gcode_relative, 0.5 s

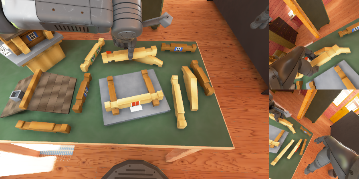R 386 -263 296, 0 0 -100, 100 0 0, 96, tips 15 -12 123, 24 105 124, 6 106 125, -10 40 67, -22 39 60. L 559 31 107, 1 -1 -100, -98 -21 -1, 19, tips 16 -29 124, 24 -63 126, 6 -63 125, -10 -42 56, -22 -42 51. Base. Camera 163 0 456, 55 2 -83, 2 -100 -1

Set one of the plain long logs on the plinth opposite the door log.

T2 G91 G1 X-54.9 Y3.1 Z-39.2 A0.0 B-0.1 C2.0 S3.9
T2 M100 (thumb) -0.4 2.2 1.0
T2 M100 (middle) 0.3 -1.1 0.2
T2 M100 (ring) 0.4 -1.4 -0.5
